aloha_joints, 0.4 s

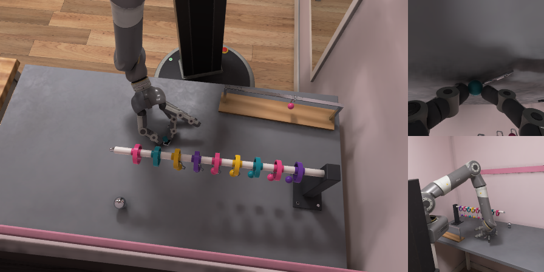R joints 33 62 -14 117 -42 -68 -53, 543 -247 826, 72 20 -67, -18 98 10, 15, tips 0 -21 175, 30 115 165, 0 17 177, -30 118 162. Torso joints 859. Base. Camera 957 -191 1784, -37 7 -92, 20 98 0
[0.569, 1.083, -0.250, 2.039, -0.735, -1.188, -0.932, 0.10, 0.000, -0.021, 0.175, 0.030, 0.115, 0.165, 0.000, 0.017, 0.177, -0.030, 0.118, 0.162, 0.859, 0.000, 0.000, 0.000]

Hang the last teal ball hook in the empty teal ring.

[0.584, 0.998, -0.247, 2.031, -0.925, -1.116, -0.656, 0.00, 0.000, -0.015, 0.173, 0.030, 0.104, 0.172, 0.000, 0.007, 0.174, -0.030, 0.106, 0.171, 0.859, 0.000, 0.000, 0.000]
